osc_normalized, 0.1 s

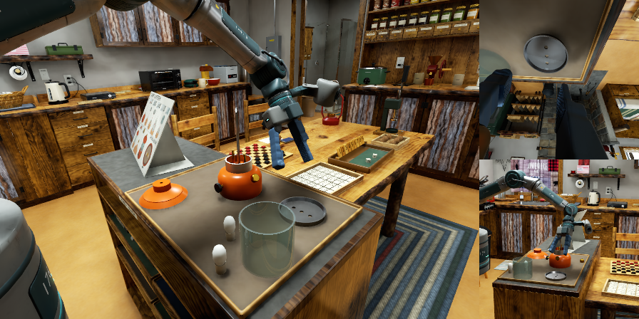R 739 -102 147, 2 -54 -84, 98 -16 12, 73. Camera 251 -470 388, 56 74 -37, 79 -61 -5

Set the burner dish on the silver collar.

[0.007, -0.057, -0.136, -0.030, -0.016, -0.012, -0.62]
